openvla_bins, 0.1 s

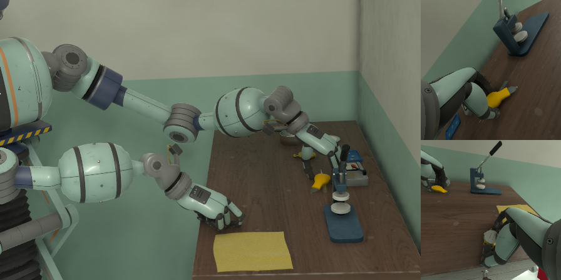R 27 193 1430, 26 71 66, 87 12 -47, 26, tips 20 19 106, 18 76 106, 6 45 64, -10 44 56. L 279 91 1590, 14 86 48, -88 -11 47, 40, tips 15 -19 125, 21 -74 126, 4 -74 126, -12 -73 122. Camera 680, -6 -93 -35

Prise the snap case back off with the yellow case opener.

128 128 128 128 128 128 30 128 128 128 128 128 128 128 128 128 128 128 128 128 128 128 128 128 128 104 128 128 128 128 128 128 128 128 128 128 128 128
